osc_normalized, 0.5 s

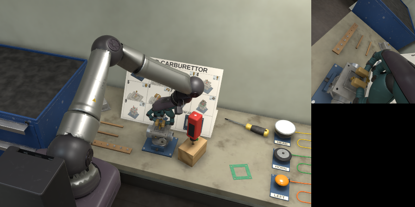R 522 -112 125, 1 3 -100, 1 100 3, 21, tips 17 22 107, 18 70 108, 6 45 63, -10 43 57, -22 42 51. Base. Camera -445 -399 1097, 72 23 -65, 30 -95 0

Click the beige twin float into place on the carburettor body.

[-0.004, 0.002, -0.078, 0.000, 0.000, 0.000, 0.88, -0.001, 0.006, -0.005, 0.001, -0.008, -0.005, 0.000, 0.000, -0.007, 0.000, 0.000, -0.007, 0.000, 0.000, 0.000, 0.000, 0.000, 0.000]
